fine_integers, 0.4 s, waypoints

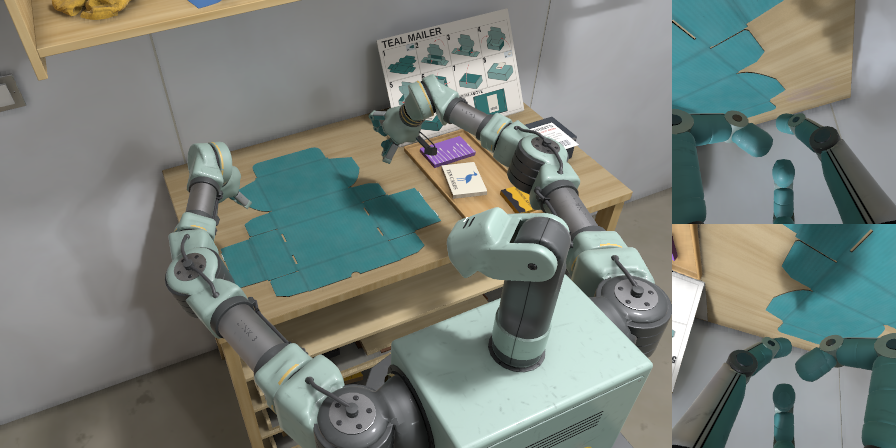R 794 -201 164, 56 15 -82, 0 98 18, 10, tips 0 0 147, 17 10 108, -16 9 108. L 796 207 163, 58 -14 -80, 1 98 -17, 10, tips 0 0 147, 17 -10 109, -16 -10 108. Base. Camera -318 356 1061, 69 -26 -68, -39 -92 -5
79404,-20059,16442,697,25410,2265,966,0,-23,14665,1677,988,10832,-1626,944,10793,79627,20678,16341,-643,25086,-2223,966,0,-6,14690,1688,-971,10861,-1627,-974,10841,0,0,0

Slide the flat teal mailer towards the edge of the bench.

79819,-20982,6351,806,25415,2233,938,0,-40,14672,1610,986,10892,-1569,897,10848,80044,19624,6286,-647,25085,-2232,971,0,8,14696,1696,-974,10853,-1633,-983,10833,-1,9,2
